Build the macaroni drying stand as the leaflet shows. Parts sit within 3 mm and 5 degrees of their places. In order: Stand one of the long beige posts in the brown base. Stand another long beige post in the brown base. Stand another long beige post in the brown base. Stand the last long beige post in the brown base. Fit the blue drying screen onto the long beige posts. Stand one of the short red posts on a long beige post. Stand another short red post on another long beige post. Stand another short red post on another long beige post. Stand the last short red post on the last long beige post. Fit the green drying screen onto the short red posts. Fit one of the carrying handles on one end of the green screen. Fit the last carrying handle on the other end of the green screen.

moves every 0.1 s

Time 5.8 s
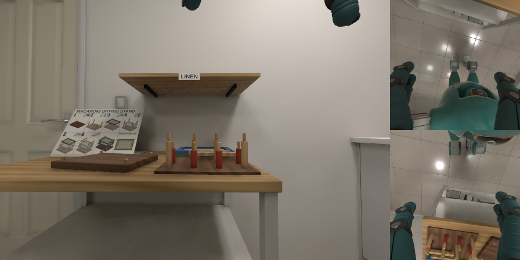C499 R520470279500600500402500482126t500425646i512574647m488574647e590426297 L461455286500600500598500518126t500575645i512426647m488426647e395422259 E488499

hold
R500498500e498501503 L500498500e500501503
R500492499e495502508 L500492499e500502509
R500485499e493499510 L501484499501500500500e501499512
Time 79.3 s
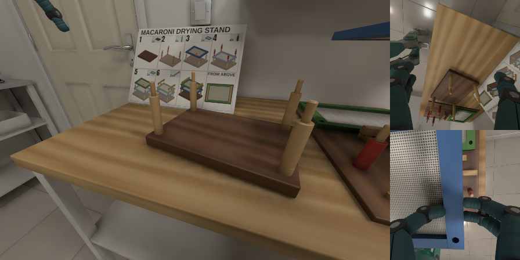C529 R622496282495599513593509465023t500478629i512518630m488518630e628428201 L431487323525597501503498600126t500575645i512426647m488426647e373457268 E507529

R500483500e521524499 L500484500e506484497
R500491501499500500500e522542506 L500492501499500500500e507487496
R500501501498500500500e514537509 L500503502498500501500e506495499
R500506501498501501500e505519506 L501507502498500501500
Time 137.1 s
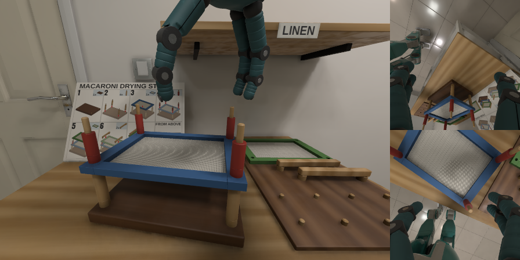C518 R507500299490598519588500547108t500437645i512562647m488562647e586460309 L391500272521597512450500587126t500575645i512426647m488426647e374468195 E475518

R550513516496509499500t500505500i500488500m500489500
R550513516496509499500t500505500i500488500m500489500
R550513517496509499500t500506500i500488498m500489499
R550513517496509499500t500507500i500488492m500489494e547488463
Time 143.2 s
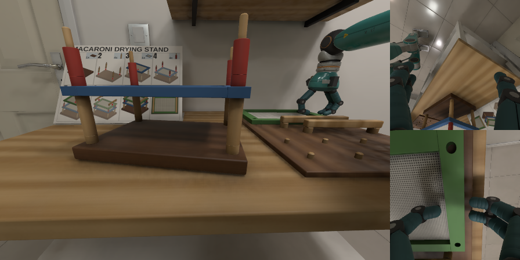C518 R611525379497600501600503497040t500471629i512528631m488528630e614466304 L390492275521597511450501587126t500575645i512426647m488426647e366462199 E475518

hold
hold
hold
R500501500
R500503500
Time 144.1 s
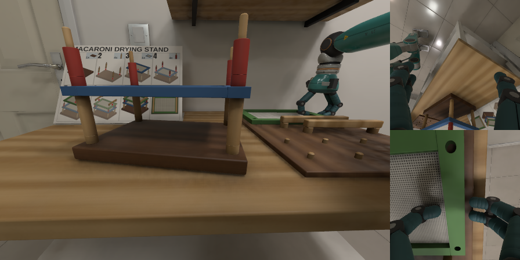C518 R611527379497600501600503497040t500471629i512528631m488528630e614466304 L390492275521597511450501587126t500575645i512426647m488426647e366462199 E475518

R500503500
R500504500
R500505500
R501500500
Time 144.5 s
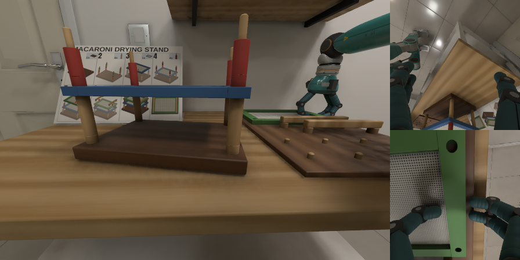C518 R611527379496600502600504497039t500472628i512528631m488528630e614466304 L390492275521597511450501587126t500575645i512426647m488426647e366462199 E475518

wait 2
R500500500t500499501
hold
Rt500499501
hold
Rt500505500i500495500m500495500
hold
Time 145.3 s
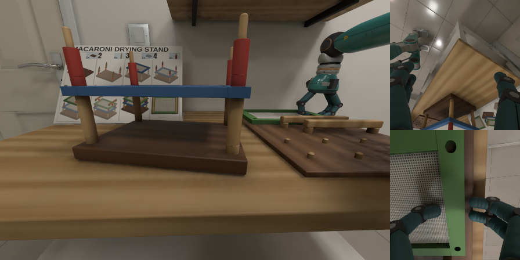C518 R612527379497600501600503497039t500471629i512528631m488527631e614466304 L390492275521597511450501587126t500575645i512426647m488426647e366462199 E475518

Ri500495500m500495500
Rt500503500i500495500m500495500
Ri500495500m500495500
Rt500502500i500495500m500499500
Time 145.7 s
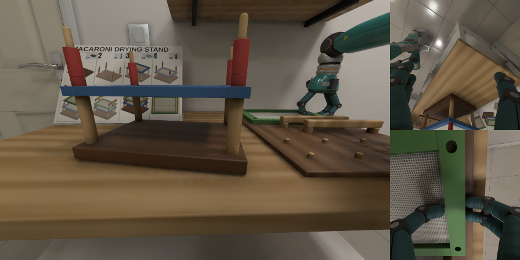C518 R612527379497600502600503497029t500476629i512522631m488522631e614466304 L390492275521597511450501587126t500575645i512426647m488426647e366462199 E475518

Rt500503500i500500499m500501500
Rt500503500i500501500
Rt500501499i500497499m500497499
Rt500506497i500491497m500492497
Rt500511494i500486494m500487495
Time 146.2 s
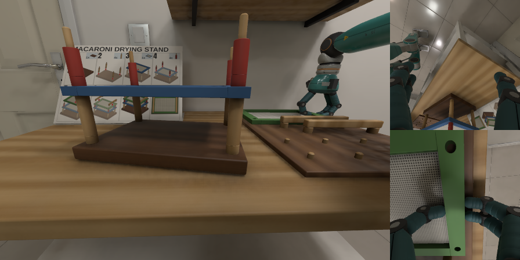C518 R612527379497600501600503496025t500478629i512520630m488520630e614466304 L390492275521597511450501587126t500575645i512426647m488426647e366462199 E475518

Rt500512494m500488495
Rt500513493i500487494m500488495
hold
R500496500
R500490500
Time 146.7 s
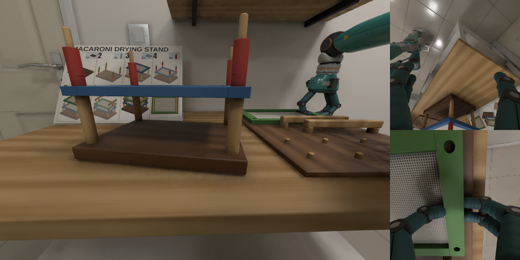C518 R612526379497600501600503497023t500479629i512518630m488518630e614466304 L390492275521597511450501587126t500575645i512426647m488426647e366462199 E475518

R500483500500500501500
R500480500500500502500
R500478500499500503500
R500476499499500504500
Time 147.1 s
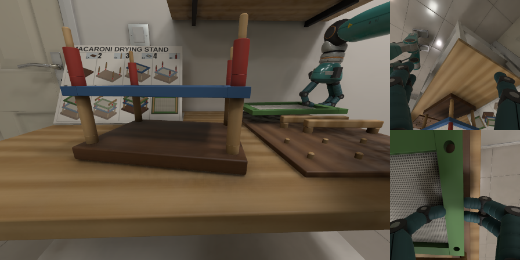C518 R612519379495600501600505496023t500479629i512518630m488518630e614464304 L390492275521597511450501587126t500575645i512426647m488426647e366462199 E475518

R501480491500500504500
R502488479
R502494468
R501497460
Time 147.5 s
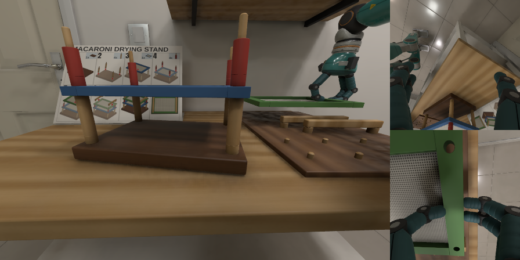C518 R612513368492600501600508497023t500479629i512518630m488518630e619453296 L390492275521597511450501587126t500575645i512426647m488426647e366462199 E475518

R500498456e498435466
R500498454e491441468
R501499454
R501500454
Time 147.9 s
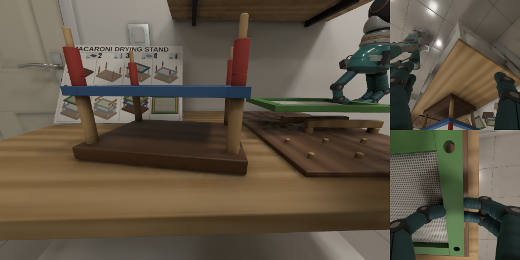C518 R612513348492600501600508496023t500479629i512518630m488518630e616427281 L390492275521597511450501587126t500575645i512426647m488426647e366462199 E475518

R495501457
R485504463
R479506471
R478506479
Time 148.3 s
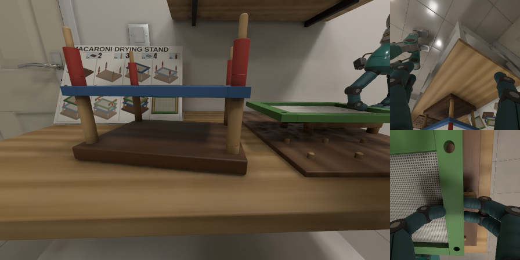C518 R606515334492600501600508496023t500479629i512518630m488518630e612417271 L390492275521597511450501587126t500575645i512426647m488426647e366462199 E475518

R481505485
R486504489500499501500
R492502493
R497501497
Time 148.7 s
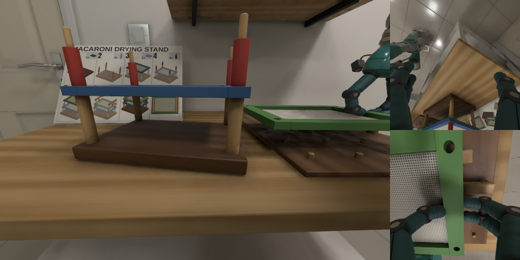C518 R600517329492600501600508496023t500479629i512518630m488518630e610414270 L390492275521597511450501587126t500575645i512426647m488426647e366462199 E475518

R499500500
hold
hold
R500497500 L500497500
R500490500e505495497 L500490500e501492499
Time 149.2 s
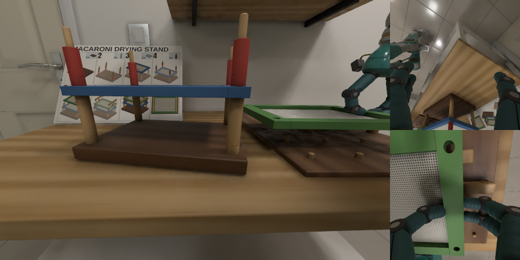C518 R599516329492600500600509496023t500479629i512518630m488518630e610414269 L390492275521597511450501587126t500575645i512426647m488426647e366462199 E475518

R500481501501500501500e508488495 L500481499501500500500e502483498
R500475501e509483494 L500473499502500501500e502479498
R500473500501500501500e509482494 L501472499e503479500
R500474500t500514492i500488495m500489496e510482494 L500474500e503477500
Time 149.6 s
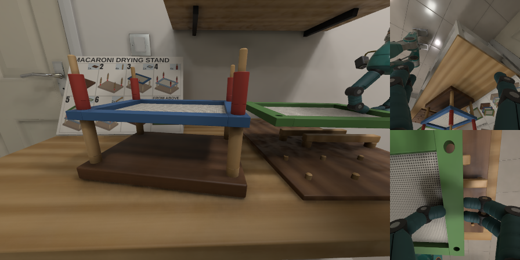C518 R600515328491600503599509496023t500479629i512518630m488518630e614418265 L390490273520597513450499587126t500575645i512426647m488426647e368464198 E475518

R500476500e511484495 L500477500e504477499
R499480500500500501500e512487497 L500480499500500500500e504479498
R500481500e513489497 L500481499e505480498
R500481499e515492496 L500481500e506480499
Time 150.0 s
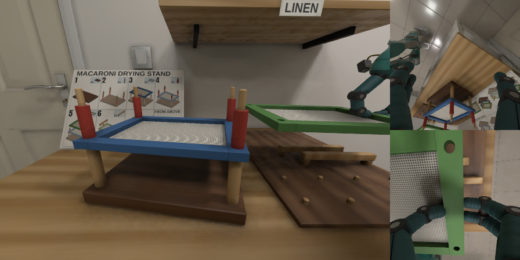C518 R601518326490600503599510497023t500479629i512518630m488518630e620424262 L391492272520597514450498587126t500575645i512426647m488426647e370467196 E475518

R500482499e517496497 L500483501e507481500
R500489500499500500500e520505499 L500491501499500500500e508485500
R500499500498500500500e517511503 L499502501498500500500e507492501
R500504500498500500500 L499507501498500499500
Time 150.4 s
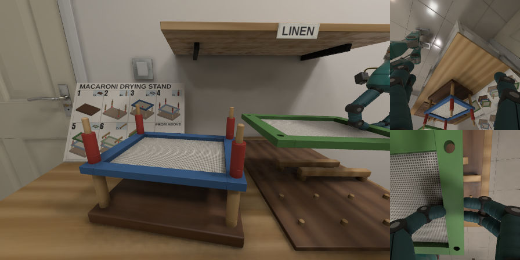C518 R601525326491600501600509497023t500479629i512518630m488518630e628436261 L391500272521597512450500587126t500575645i512426647m488426647e374471195 E475518

hold
L500500500
hold
hold
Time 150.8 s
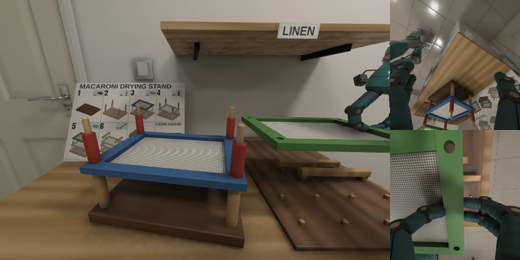C518 R601525326491600500600509497023t500479629i512518630m488518630e628436262 L391501272522597511450501587126t500575645i512426647m488426647e374471196 E475518

R500493498 L500498500
R499485496500501500500
R497474493
R494465490500502501500
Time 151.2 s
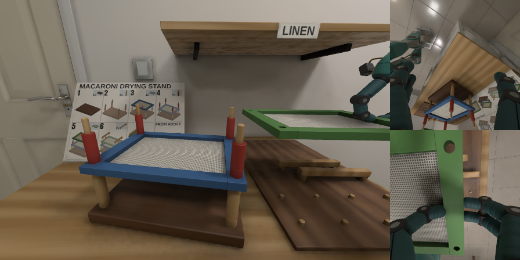C518 R600517323492600500600508495023t500479629i512518630m488518630e626432259 L391501272521597511450501587126t500575645i512426647m488426647e374471196 E475518

R486461488501502501500
R477462488500502501500
R467469490500503501500
R459479493500503501500
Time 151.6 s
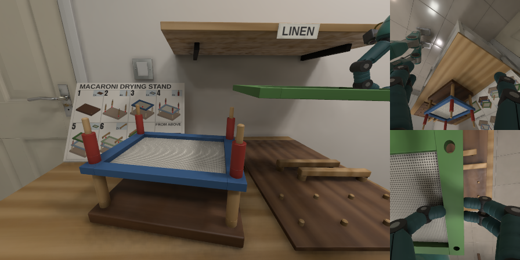C518 R588503319492600502599508491023t500479629i512518630m488518630e623424253 L391500272521597511450501587126t500575645i512426647m488426647e374471196 E475518

R454490495500502501500
R452497498500502501500e498510522
R455501499500502501500e497512525
R460501500500502502500e493508523
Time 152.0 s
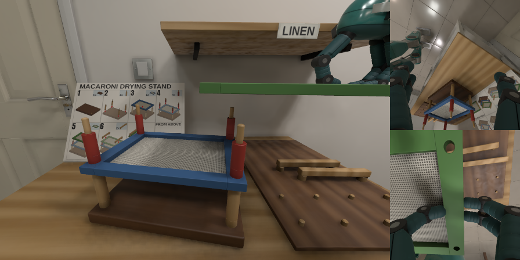C518 R569502317493600501599508489023t500479629i512518630m488518630e622428261 L391500272521597511450501587126t500575645i512426647m488426647e374471196 E475518

R461500500501502502500e480492517
R457499500501502502500e466478514
R452501500500502501500e463480517
R450501500501502501500e467490520
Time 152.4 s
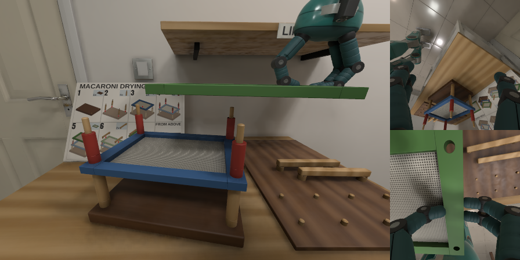C518 R549503317493600502599507486023t500479629i512518630m488518630e609421269 L391500272521597512450501587126t500575645i512426647m488426647e374471196 E475518

R452502500501502502500e471499522
R454502500500502502500e473503522
R457501500501502502500e476505520
R463502500e480506517
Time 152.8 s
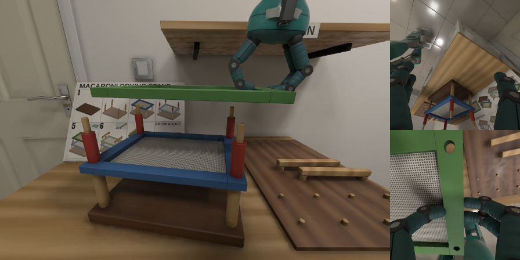C518 R529505317492600502598508483023t500479629i512518630m488518630e596420279 L391500272521597511450501587126t500575645i512426647m488426647e374471196 E475518

R470504500500501502500e483507515
R480505500500501501500e487507512
R488505500e493504507
R494503500e497502503
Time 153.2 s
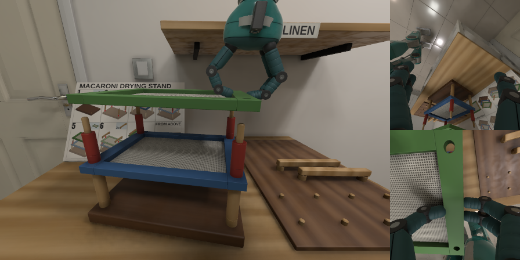C518 R521507317492600502598508482023t500479629i512518630m488518630e589423284 L391500272521597511450501587126t500575645i512426647m488426647e374471196 E475518

Re501501501
hold
hold
R499503499
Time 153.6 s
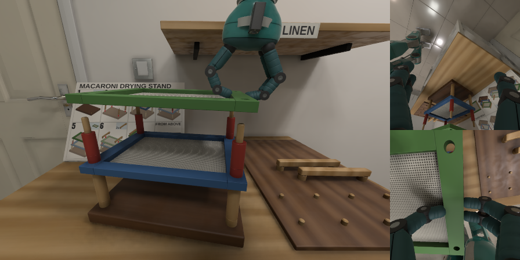C518 R521507317492600502598508482023t500479629i512518630m488518630e589423284 L391500272521597511450501587126t500575645i512426647m488426647e374471196 E475518

R498507497499500500500e499504505
R498508497498500500500e500507507
R499507498498500500500e501508506 Le500501500
Re502505503
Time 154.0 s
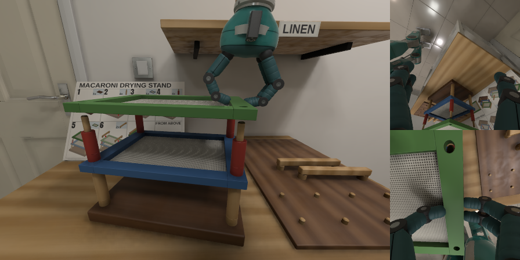C518 R520510316493600500598507482023t500479629i512518630m488518630e588425286 L391499272521597512450500587126t500575645i512426647m488426647e374471196 E475518

hold
R500501499
hold
hold
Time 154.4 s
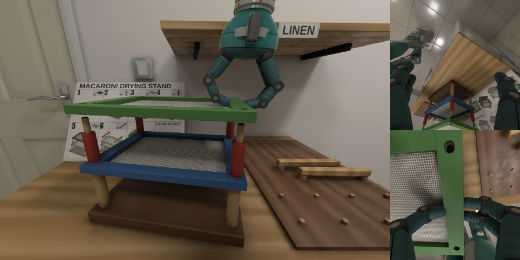C518 R520511316493600500598507482023t500479629i512518630m488518630e589426287 L391500272521597511450501587126t500575645i512426647m488426647e374471196 E475518

R499499500
R498499499501500500500e500503502
hold
hold
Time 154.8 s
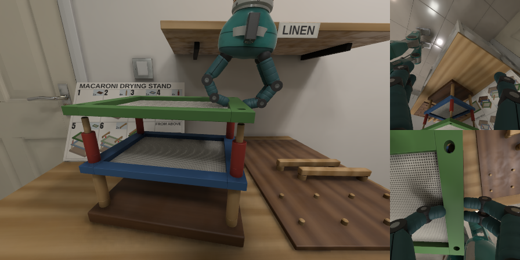C518 R520511316494600500598506482023t500479629i512518630m488518630e588426287 L391500272521597511450501587126t500575645i512426647m488426647e374471196 E475518

R500500500t500515491i500488496
hold
hold
R501504500
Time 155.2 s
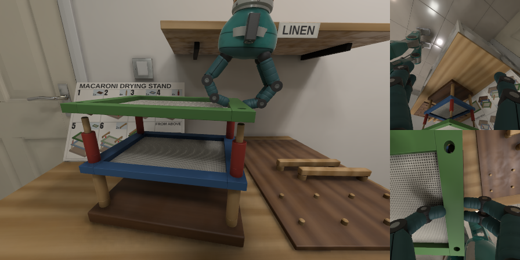C518 R520511316493600501598507482023t500479629i512518631m488518630e588426287 L391500272521597512450501587126t500575645i512426647m488426647e374471196 E475518

R501508500499499500500
R501510500e498505504
R500509501e501508505
R500510500e502507504
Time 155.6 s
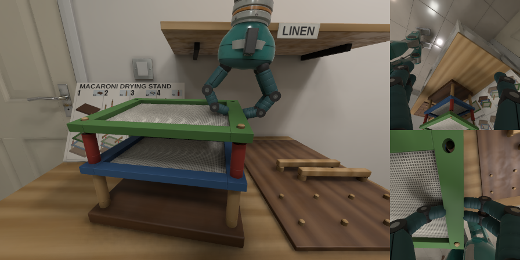C518 R520515316494600500598506483023t500479629i512518631m488518631e588429289 L391500272521597512450501587126t500575645i512426647m488426647e374471196 E475518

R501510500e502507504
R501511500e500506504
R501513501e500507505
R502512501t500512495i500487494m500487494
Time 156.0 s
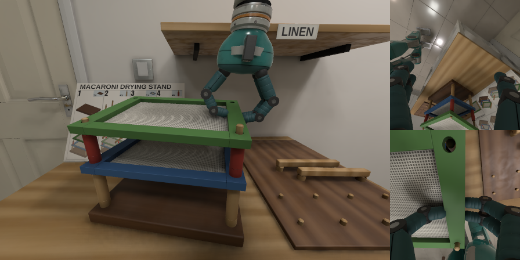C518 R519517316493600500598507484023t500480626i512519631m488520630e588430290 L391500272521597511450501587126t500575645i512426647m488426647e374471196 E475518

hold
hold
hold
hold
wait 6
